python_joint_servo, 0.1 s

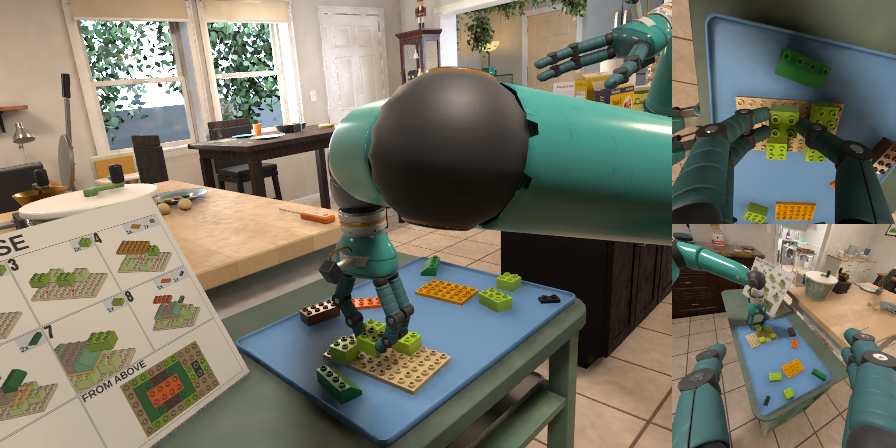R joints 97 38 -4 134 78 -92 112, 389 20 1173, 36 86 -37, 93 -31 18, 126, tips 0 -75 146, 12 74 147, -12 74 147. L joints 73 107 -48 114 -77 80 46, 427 420 865, 0 0 -100, 96 27 0, 25, tips 0 21 144, 12 -22 146, -12 -21 146. Torso joints 371. Base. Camera -44 749 1182, 82 -50 -27, -54 -83 -10
right.servo_j([1.689, 0.657, -0.078, 2.347, 1.370, -1.597, 1.948])
right.gripper.move(0.126)
right.move_thumb(0.000, -0.075, 0.146)
right.move_index(0.012, 0.074, 0.147)
right.move_middle(-0.012, 0.074, 0.147)
left.servo_j([1.280, 1.875, -0.846, 1.985, -1.351, 1.404, 0.796])
left.gripper.move(0.025)
left.move_thumb(0.000, 0.021, 0.144)
left.move_index(0.012, -0.022, 0.146)
left.move_middle(-0.012, -0.021, 0.146)
torso.move(0.371)
base.move(0.000, 0.000, 0.000)

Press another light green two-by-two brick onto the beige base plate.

left.servo_j([1.260, 1.851, -0.860, 1.973, -1.344, 1.403, 0.770])
left.gripper.move(0.010)
left.move_thumb(0.000, -0.008, 0.131)
left.move_index(0.012, 0.002, 0.137)
left.move_middle(-0.012, 0.004, 0.137)
